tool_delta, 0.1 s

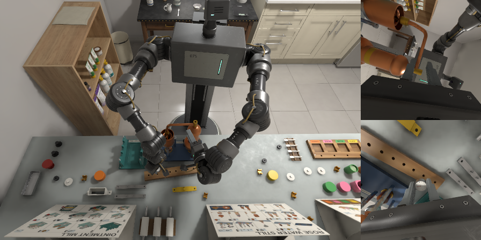R -113 999 333, 0 100 0, -60 0 -80, 28. L 47 771 420, -36 11 93, -13 -99 6, 29. Base. Camera 1090, 1 84 54, 100 -1 0

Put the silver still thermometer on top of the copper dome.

R506479451500500502472 L489502474518505496500 B500500500
